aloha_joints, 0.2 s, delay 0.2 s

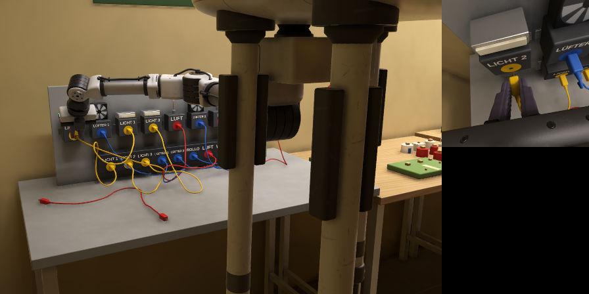R joints 3 96 -94 66 59 -72 70, 940 320 204, 65 -1 -76, -1 -100 0, 14. Torso joints 681. Base. Camera -566 554 508, 86 -45 -24, -46 -89 0
[0.050, 1.672, -1.634, 1.154, 1.027, -1.264, 1.222, 0.13, 0.681, 0.000, 0.000, 0.000]

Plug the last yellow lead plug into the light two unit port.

[0.011, 1.653, -1.637, 1.058, 1.006, -1.223, 1.185, 0.00, 0.681, 0.000, 0.000, 0.000]
